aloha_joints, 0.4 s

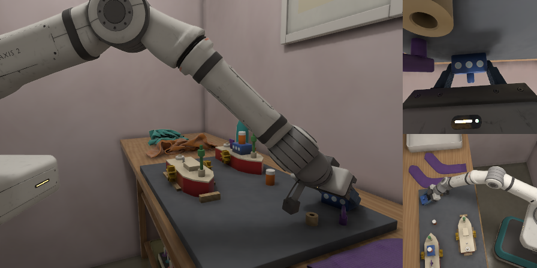R joints -3 66 68 -88 -29 64, 869 146 46, 61 51 -60, -64 77 0, 62. Torso joints 510. Camera 612 -436 290, -10 98 -17, 100 9 -2
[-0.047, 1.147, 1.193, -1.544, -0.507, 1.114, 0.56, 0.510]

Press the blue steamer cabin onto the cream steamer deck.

[-0.059, 1.045, 1.306, -1.511, -0.496, 1.089, 0.47, 0.510]
